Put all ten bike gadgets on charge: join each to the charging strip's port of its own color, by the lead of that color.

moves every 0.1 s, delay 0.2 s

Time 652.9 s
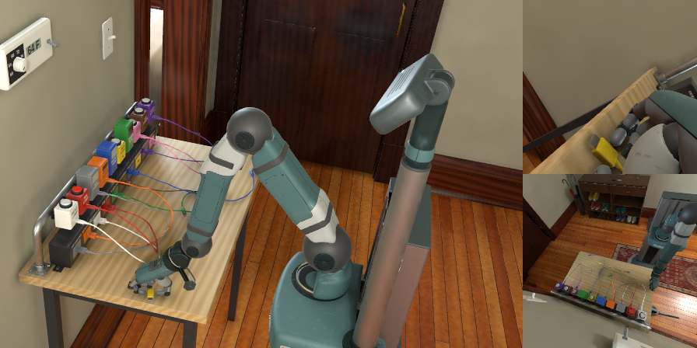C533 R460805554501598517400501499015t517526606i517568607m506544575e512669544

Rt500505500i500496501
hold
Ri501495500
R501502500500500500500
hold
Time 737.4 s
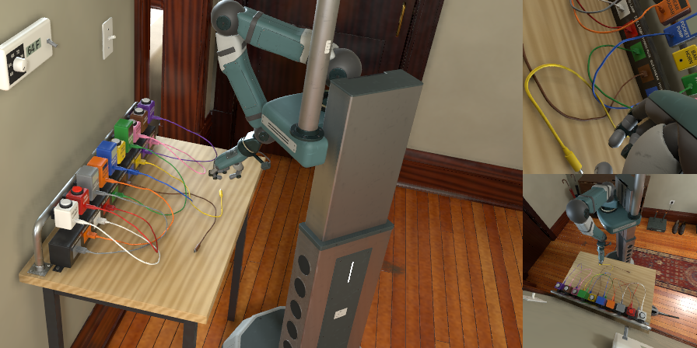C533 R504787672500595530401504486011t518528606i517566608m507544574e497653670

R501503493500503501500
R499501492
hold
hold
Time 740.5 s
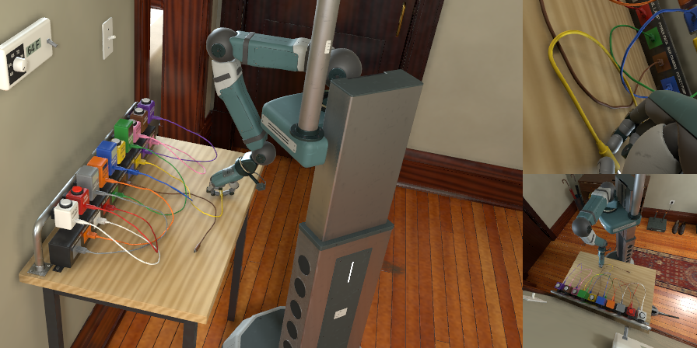C533 R500805674495594534401500484001t518535606i519557607m506544573e495675672

Rt500502500i500497500m500500497
Ri500498500m500500497
Ri500498499m500500497
Rt500503498i500497498
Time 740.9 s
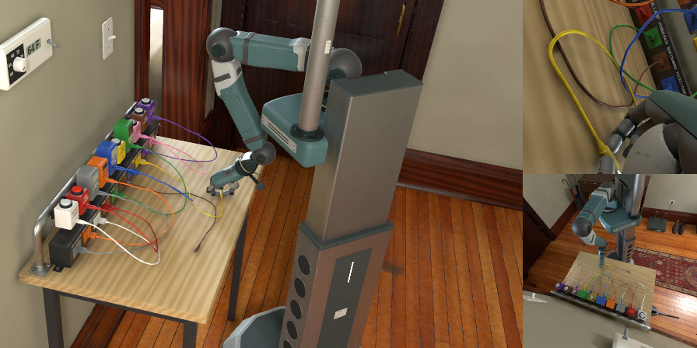C533 R500805674495594534401500484000t518535606i519556607m507544569e495675672

Rt500504498m500501497
Rt500502499i500498499m500500499
hold
Rm500500502
R498497491501499499500t500504499i500497499m500500501
R496490490502498499500i501496498m500500499
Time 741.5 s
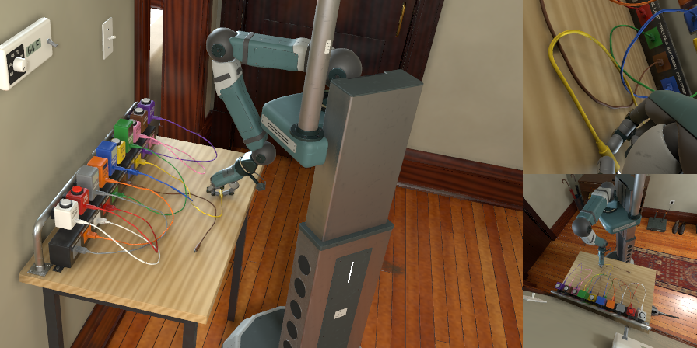C533 R500805674495594534401500484001t518535606i519556607m507544565e495675672

R491481486504493497500t501505498i501495498m500501498
R484473481507485493500m500501498
R478467476509478490500
R473462474511475488500i501495497m500500499
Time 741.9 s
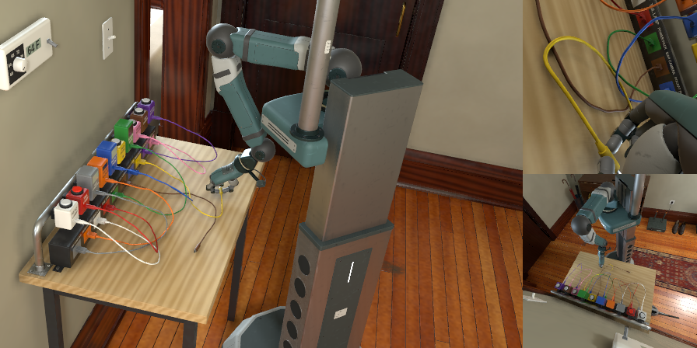C533 R499801673495593535402502479001t518535606i519556608m507545565e494669671

R467462474511473488500
R463464476511474488500t500507497i501494497
R459467478511475489500t500508496i501493496
R457469480510477490500t501509496i502492496
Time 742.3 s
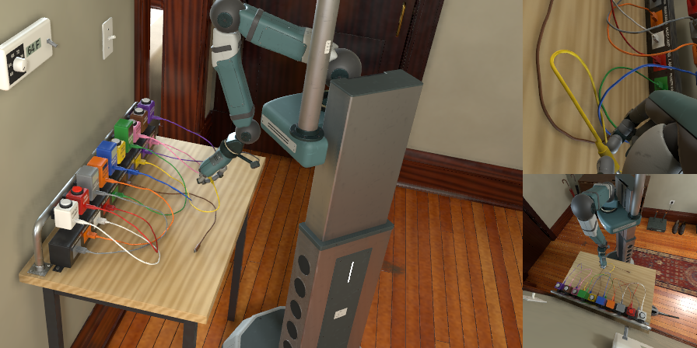C533 R489786668494588547417521449001t518535606i519556608m507545563e497645660

R455473482509478490500t501510495i502491495
R454476484509478490500t501511494i502490494
R452482486509478490500
R449490489509478490500i500489493
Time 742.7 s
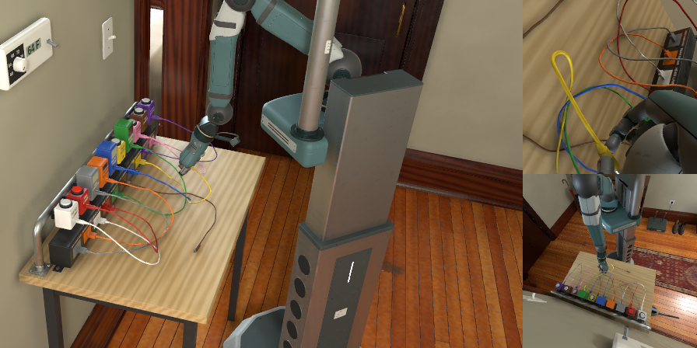C533 R471772664488582556443540428000t518535606i520556608m507545563e505629653

R450500492508480491500t502510495
R452507495507482492500
R457511497505486493500
R462511498504491496500
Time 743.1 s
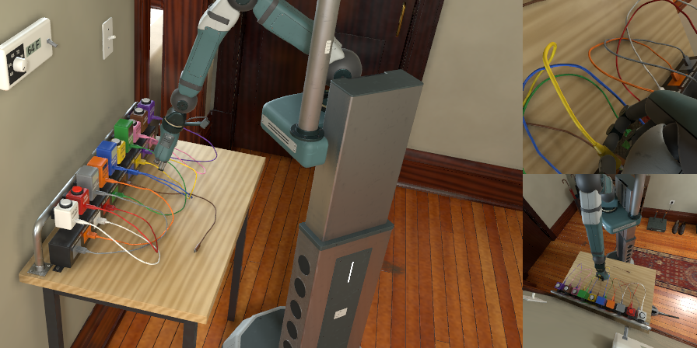C533 R450767662480578559473554420000t517536605i522556608m507545563e504629651

R470509499503496498500
R479507498
R488504497
hold
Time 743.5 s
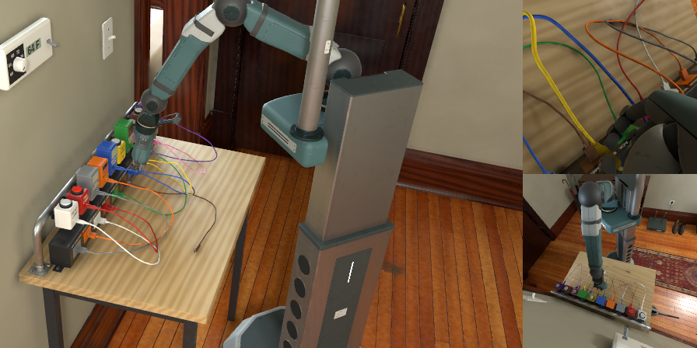C533 R434771663477577560489559420000t517536606i521556608m507545563e499640651

R500501494t501507497i499492496m500500499
Rt501504498i498495497
hold
hold
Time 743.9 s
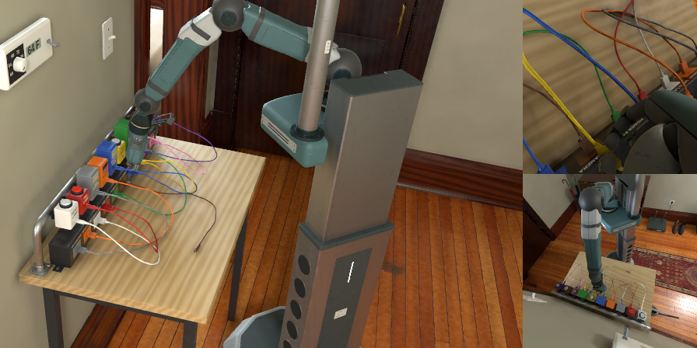C533 R431772664477577560489559420000t517536606i521556608m507545563e497643651

hold
hold
R501500495501501499500
R501501497501503497500
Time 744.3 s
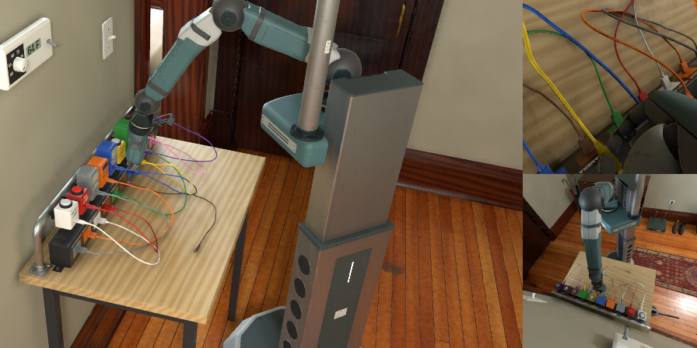C533 R431772664477577560489559420000t518535606i519556608m507545562e497643651

R501501498500504496500
R501501498501504497500
hold
R501500496501501499500
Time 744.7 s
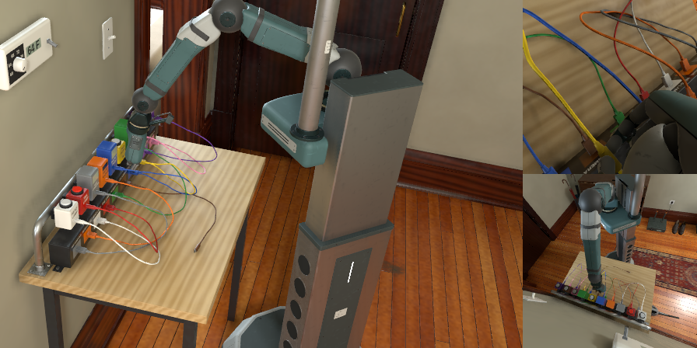C533 R431773665482578560489559420000t518535606i519556608m507545562e497644652

hold
hold
hold
hold
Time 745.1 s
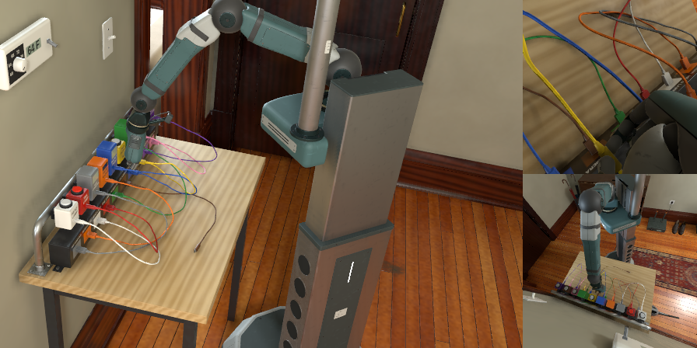C533 R431773665484578560489559420000t518535606i519556608m507545562e497645652

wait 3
R497501497
R494501498
R493501498
R494501497502500501500
R495500496
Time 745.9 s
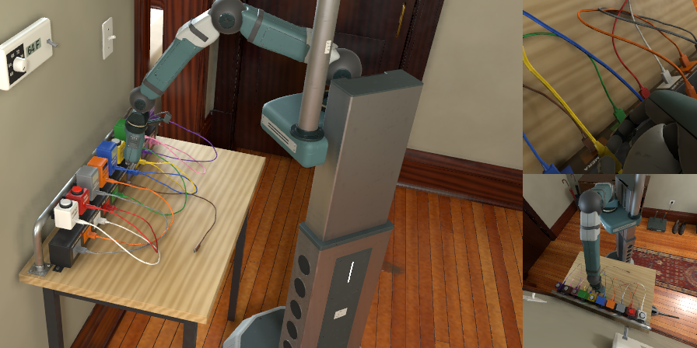C533 R430773666483578560488559420000t518535606i519556608m507545562e496646652

R495499495
R496498495
R496498494t500506498i501494497
Rt500507497i501493496
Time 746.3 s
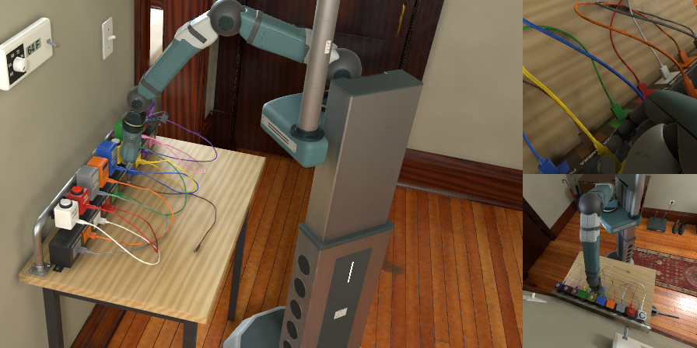C533 R427773666483578560488559420000t518535606i519556608m507545562e496647652

Rt500508497i502492496
Rt500509496i502491495
Rt500510495i502490494
Rt499511494i501489494
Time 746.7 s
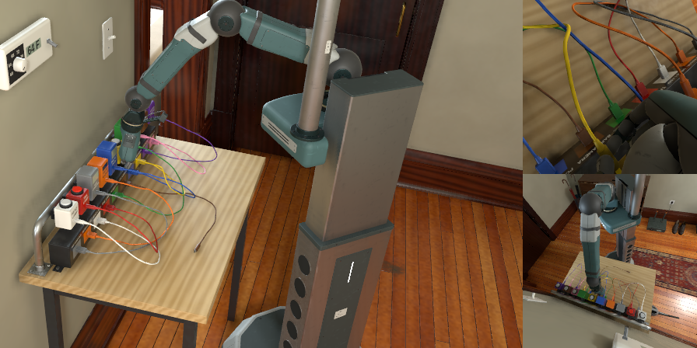C533 R427772666483578560488559420000t519535606i519556608m507545562e496647652

hold
hold
R497499496
R496499496
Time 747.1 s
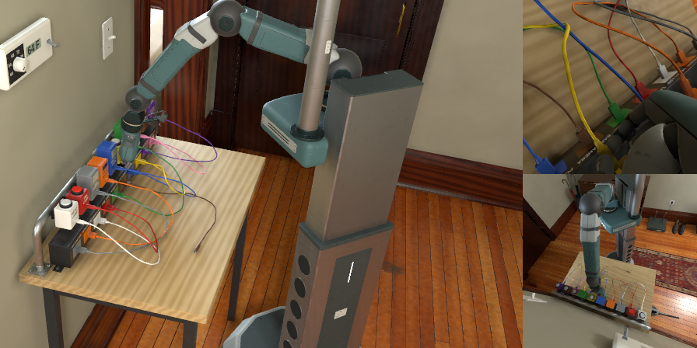C533 R426772666483578560488559420000t519536606i518556608m507545562e496647652

hold
R497500496
hold
hold
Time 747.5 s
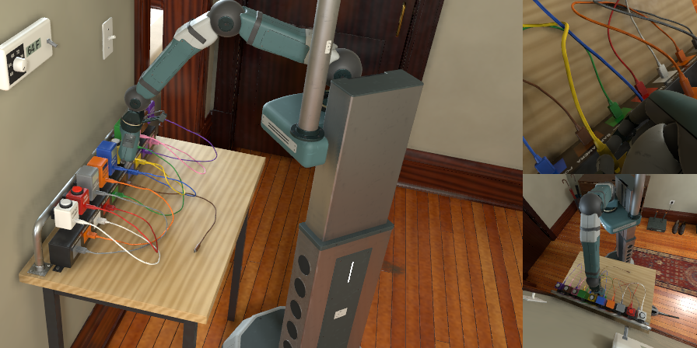C533 R426772666483578560488559420000t519536606i519556609m507545562e496647652

R501499494
R505499494501500500500
R508500493
R510500493
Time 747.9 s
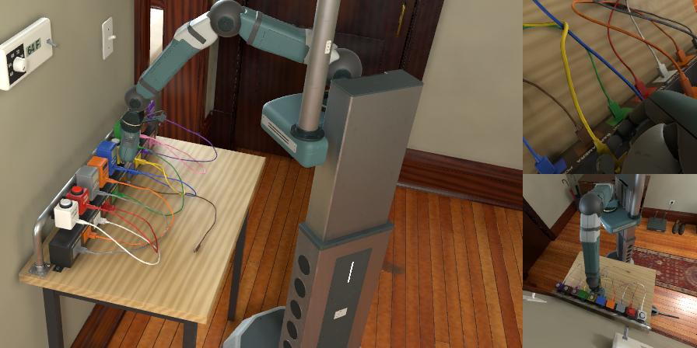C533 R426772666483578560488559420000t519536606i519556609m507545562e496647652

R507500493t500509495i502490493
Rt500506497i501493495
Rt500504498i501494496
hold
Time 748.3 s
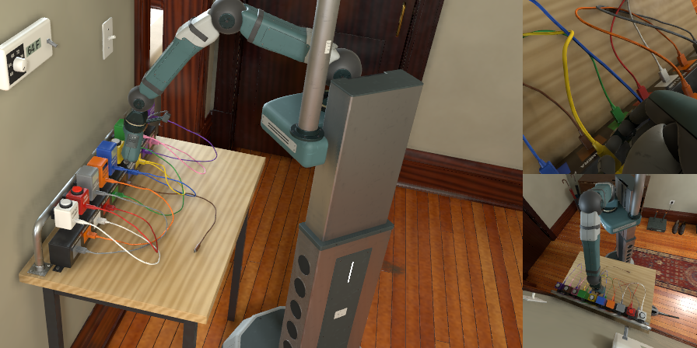C533 R429772665482578560488559420000t518536606i518556609m507545562e497645652

R501500495
R500500496502500502500t500505498
R499501496502501504500
R499501497502502506500
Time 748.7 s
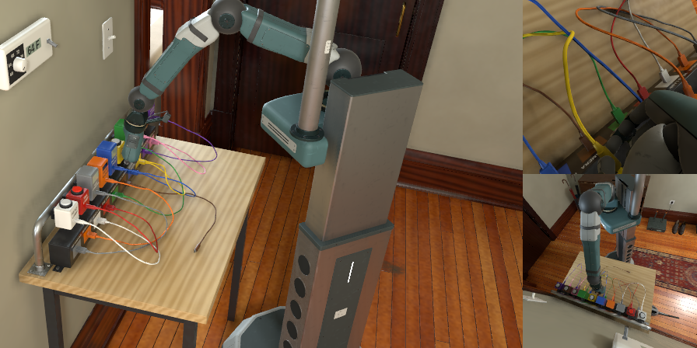C533 R429772665483578560488559420000t517535606i518556608m507545562e497645652

R498501497502502506500
R496501497502502505500
R495501495
R495500494
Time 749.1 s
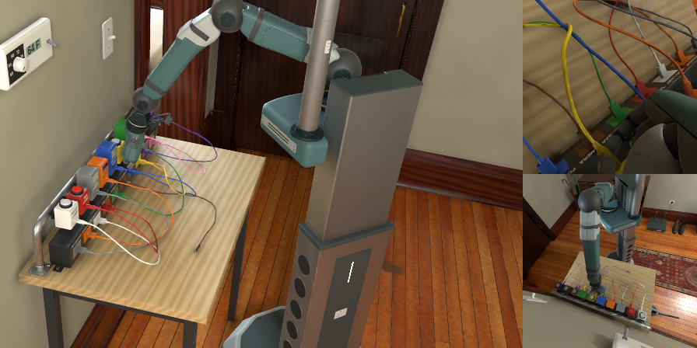C533 R428772666478577560483558420000t517535606i518556608m507545562e497644652

R495498493
R495497493t500507497i502493496
R495496492t500508496i502492495
Rt500509496i502491494
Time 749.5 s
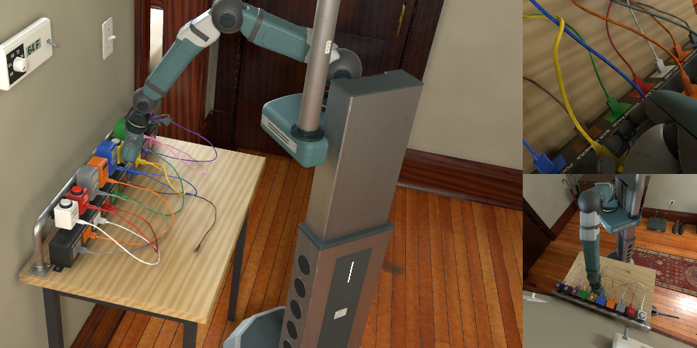C533 R426772667477576560481557420000t518535606i518556608m507545562e497645653

R497498493502500501500t500510495i501490493
Rt500511495i501489493
hold
hold
